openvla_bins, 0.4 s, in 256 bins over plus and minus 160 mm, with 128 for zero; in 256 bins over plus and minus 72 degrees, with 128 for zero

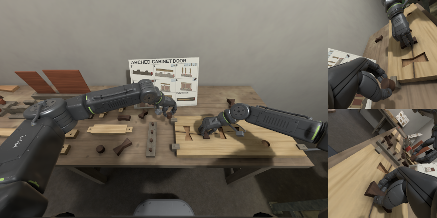R 214 124 608, 0 62 78, -100 -5 3, 14, tips 13 25 105, 21 51 106, 6 51 106, -8 36 47, -18 34 44. L 26 23 594, 0 67 75, -87 37 -33, 21, tips 13 -21 105, 20 -56 105, 6 -55 105, -8 -35 48, -18 -35 43. Base. Head 0 48. Camera 584, 0 -67 -74

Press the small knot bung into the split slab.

128 128 128 128 128 128 47 127 119 130 129 133 129 128 133 129 128 128 128 128 128 128 128 128 128 128 128 128 21 128 128 128 128 128 128 128 128 128 128 128 128 128 128 128 128 128 128 128 128
